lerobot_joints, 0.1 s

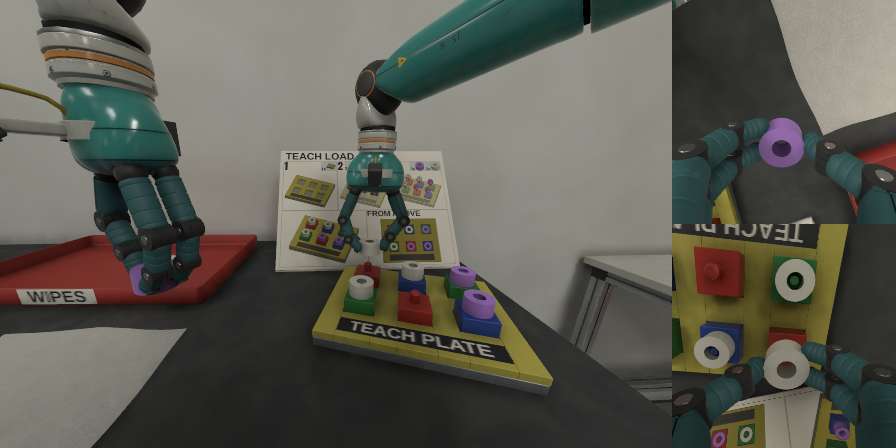R joints 106 25 -93 53 -70 79 139, 570 -19 103, -1 2 -100, 3 100 2, 26, tips 0 -22 145, 12 22 146, -12 22 146. L joints 105 73 -91 123 -78 76 139, 378 199 139, -1 0 -100, 34 94 0, 26, tips 0 22 145, 12 -20 146, -12 -23 146. Torso joints 480. Base. Head 5 15. Camera 201 9 233, 96 8 -26, 9 -100 0
{"right_j1.pos": 105.6, "right_j2.pos": 24.6, "right_j3.pos": -93.4, "right_j4.pos": 53.2, "right_j5.pos": -70.5, "right_j6.pos": 79.2, "right_j7.pos": 139.2, "right_grip.pos": 21, "right_thumb_x.pos": 0.0, "right_thumb_y.pos": -21.8, "right_thumb_z.pos": 144.8, "right_index_x.pos": 11.5, "right_index_y.pos": 21.8, "right_index_z.pos": 146.3, "right_middle_x.pos": -11.5, "right_middle_y.pos": 21.7, "right_middle_z.pos": 145.9, "left_j1.pos": 105.1, "left_j2.pos": 73.1, "left_j3.pos": -90.8, "left_j4.pos": 122.5, "left_j5.pos": -78.0, "left_j6.pos": 76.2, "left_j7.pos": 139.0, "left_grip.pos": 21, "left_thumb_x.pos": 0.0, "left_thumb_y.pos": 22.0, "left_thumb_z.pos": 145.0, "left_index_x.pos": 11.5, "left_index_y.pos": -19.9, "left_index_z.pos": 145.8, "left_middle_x.pos": -11.5, "left_middle_y.pos": -22.7, "left_middle_z.pos": 146.4, "t1.pos": 479.9, "forward.pos": 0.0, "left.pos": 0.0, "turn_left.pos": 0.0, "pan.pos": 5.0, "tilt.pos": 15.0}

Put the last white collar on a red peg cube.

{"right_j1.pos": 104.2, "right_j2.pos": 22.4, "right_j3.pos": -93.8, "right_j4.pos": 50.0, "right_j5.pos": -71.1, "right_j6.pos": 78.0, "right_j7.pos": 138.2, "right_grip.pos": 9, "right_thumb_x.pos": 0.0, "right_thumb_y.pos": -6.5, "right_thumb_z.pos": 138.9, "right_index_x.pos": 11.5, "right_index_y.pos": 8.8, "right_index_z.pos": 142.3, "right_middle_x.pos": -11.5, "right_middle_y.pos": 8.8, "right_middle_z.pos": 141.9, "left_j1.pos": 105.1, "left_j2.pos": 73.1, "left_j3.pos": -90.8, "left_j4.pos": 122.5, "left_j5.pos": -78.0, "left_j6.pos": 76.2, "left_j7.pos": 139.0, "left_grip.pos": 9, "left_thumb_x.pos": 0.0, "left_thumb_y.pos": 5.9, "left_thumb_z.pos": 139.0, "left_index_x.pos": 11.5, "left_index_y.pos": -7.3, "left_index_z.pos": 141.2, "left_middle_x.pos": -11.5, "left_middle_y.pos": -8.0, "left_middle_z.pos": 141.6, "t1.pos": 479.9, "forward.pos": -0.1, "left.pos": 0.1, "turn_left.pos": 0.0, "pan.pos": 5.0, "tilt.pos": 15.0}
